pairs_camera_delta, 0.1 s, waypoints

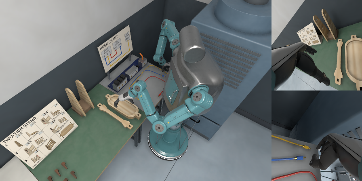R 302 -192 1706, 4 69 73, 94 -27 20, 12, tips 17 28 107, 18 66 108, 6 44 74. L -79 96 1232, 0 62 79, 99 -11 8, 96, tips 15 12 123, 21 -106 124, 4 -106 125. Base. Camera 1315, 0 -62 -79

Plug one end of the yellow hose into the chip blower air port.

R: position x=+18 y=-1 z=+10 rotation rx=+0.2 ry=-4.9 rz=-6.7 grip=+1 thumb thumb_x=+0 thumb_y=+0 thumb_z=+0 index index_x=-1 index_y=-1 index_z=+0 middle middle_x=+0 middle_y=+0 middle_z=+0 | L: position x=+0 y=+0 z=+0 | base forward=+0 left=-1 turn_left=+0.0
